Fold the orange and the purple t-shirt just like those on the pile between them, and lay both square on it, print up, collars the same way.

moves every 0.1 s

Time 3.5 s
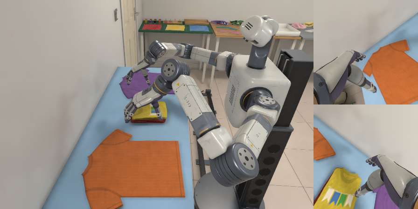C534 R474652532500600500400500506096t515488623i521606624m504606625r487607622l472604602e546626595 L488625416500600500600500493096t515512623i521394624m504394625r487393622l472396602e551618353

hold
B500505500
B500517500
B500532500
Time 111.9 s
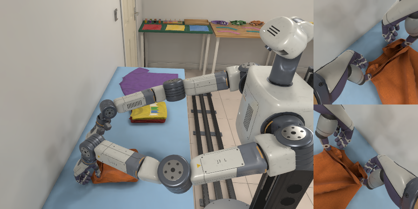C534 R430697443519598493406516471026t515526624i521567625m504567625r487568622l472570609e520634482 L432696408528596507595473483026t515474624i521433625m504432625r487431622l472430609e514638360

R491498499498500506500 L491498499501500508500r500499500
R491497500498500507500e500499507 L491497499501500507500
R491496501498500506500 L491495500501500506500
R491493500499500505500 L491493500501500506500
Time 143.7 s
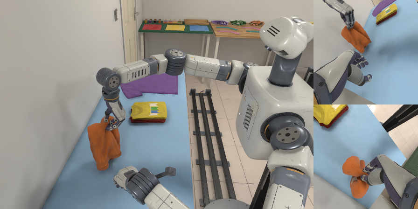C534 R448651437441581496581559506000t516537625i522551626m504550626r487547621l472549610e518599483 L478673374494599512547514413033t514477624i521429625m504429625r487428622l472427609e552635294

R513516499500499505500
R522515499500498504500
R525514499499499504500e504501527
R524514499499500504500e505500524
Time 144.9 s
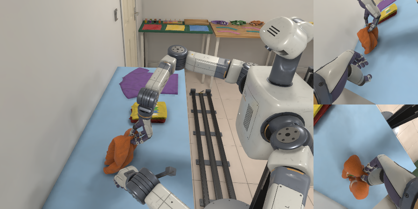C534 R474670437427568494567574506000t516537625i522551626m504550626r487547621l472549610e523603507 L478673374493599512547514413033t514477624i521429625m504429625r487428622l472427609e552635294

R519519500499499505500
R519519501499500505500
R519519501499500504500
R518519501500500504500
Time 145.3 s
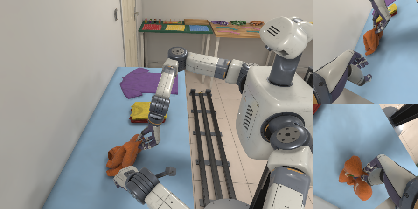C534 R481677437422563492562578506000t516537625i522551626m504550626r487547621l472549610e524607510 L478673374494599512547514413033t514477624i521429625m504429625r487428622l472427609e552635294

R518520500500500505500e500506501
R517520500500500505500
R517521501499500504500
R516522501499500504500
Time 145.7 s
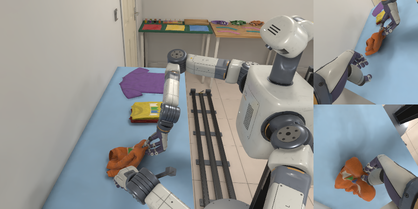C534 R488686437418557492557582505000t516537625i522551626m504550626r487547621l472549610e524610511 L478673374494599512547514413033t514477624i521429625m504429625r487428622l472427609e553634294

R516521501500500504500
R516521501500500504500
R516519500500500503500
R515517501500500503500
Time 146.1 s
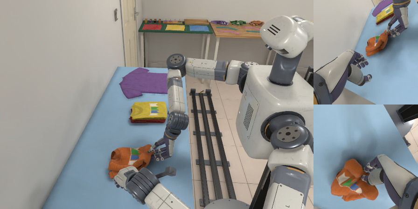C534 R495694437415553492553585505000t516537625i522551626m504550626r487547621l472549610e524616511 L478673374494599512547514413033t514477624i521429625m504429625r487428622l472427609e553634294

R514514500499500503500
R512511500
R510508500500500501500
R507505500
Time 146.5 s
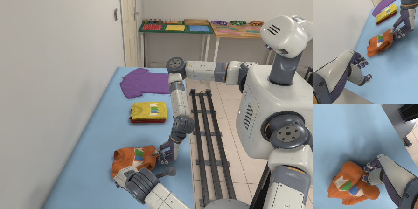C534 R499698437414550492550586505000t516537625i522551626m504550626r487547621l472549610e524620510 L478673374493599512547514413033t514477624i521429625m504429625r487428622l472427609e553634294

R504503500
hold
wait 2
R499498502500500501500
R498496503t501514495i499492497m500498498r500503500l500502500
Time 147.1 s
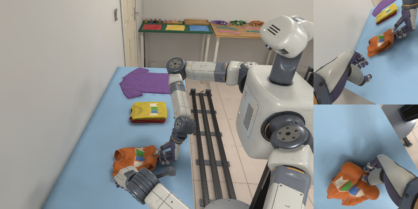C534 R500698437414550492550587505000t516537625i522551626m504550626r487547621l472549610e525621510 L478673374493599512547514413033t514477624i521429625m504429625r487428622l472427609e553634294

R498496502t500504498i499502499m500506499r500510501l499507500
Rt500500499i499506499m500507499r500507500l500509500
R499498500500500499500t500492500i499510499m500512500r500515501l500511500
R500497500500500498500t500494500i500509499m500507500r500507500
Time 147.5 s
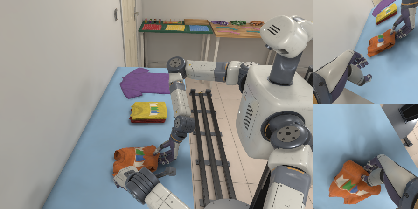C534 R499697438414550492550587505007t515536624i521557625m504558625r487557622l472559610e525620511 L478673374493599512547514413033t514477624i521429625m504429625r487428622l472427609e553634294

R501497500500500497500t500490500i500511500m500509500r500508499l500509500
R503497500500500497500t500495500i500506501m500505500r500505499l500507500
R505497500500500497500t500494500i500506501m500506500r500508500l501508500
R507497500501500496500t500495500i500505500m500505500r500507500l501507500
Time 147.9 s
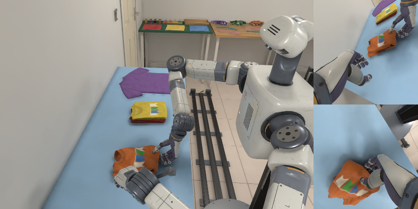C534 R500696438416554492553584505025t515527624i521567626m504567625r487567621l472569610e525619512 L478673374493599512547514413033t514477624i521429625m504429625r487428622l472427609e553634294

R509497501501500495500t500495500i500504500m500504500r500505500
R510496501501500495500t500496500i500503500m500504500r500503500l500504500
R511495501501501493500m500502500r500502500
R511493501500502492500
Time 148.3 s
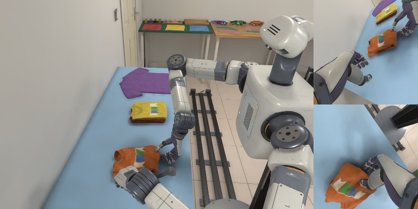C534 R505694438420560493560580506035t515522624i521572625m504572625r487572621l473575610e525617512 L478673374493599512547514413033t514477624i521429625m504429625r487428622l472427609e553634294

R507493501500503493500
R503494501500504495500
R501493501501506496500
R501491501500508495500
